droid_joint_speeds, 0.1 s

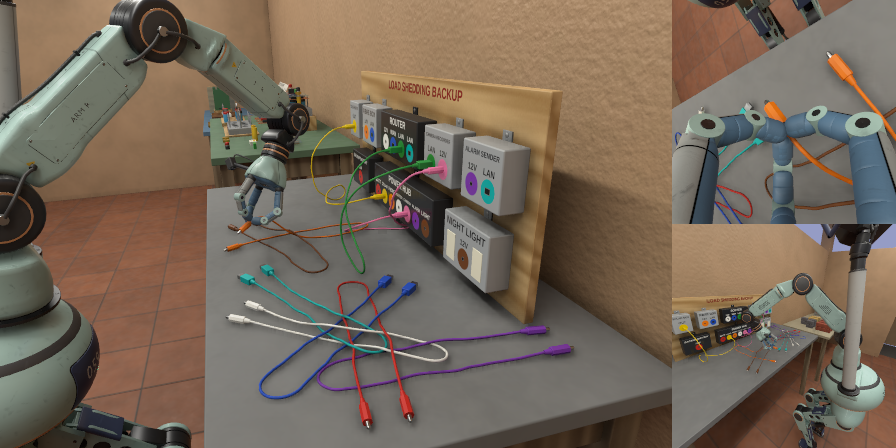R joints -29 33 87 -11 88 -1, 352 170 78, -46 -38 -80, 66 45 -60, 2, tips 0 -6 130, 9 4 133, -10 4 132. Torso joints 171. Base. Camera 315 -790 424, 22 91 -35, 97 -25 -4

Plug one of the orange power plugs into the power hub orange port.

[-0.27, -0.01, -0.05, -0.63, -0.05, -0.42, 1.00, 0.000, 0.000, 0.000, 0.000, 0.000, 0.000, 0.000, 0.000, 0.000, 0.000, 0.000, 0.000, 0.00]
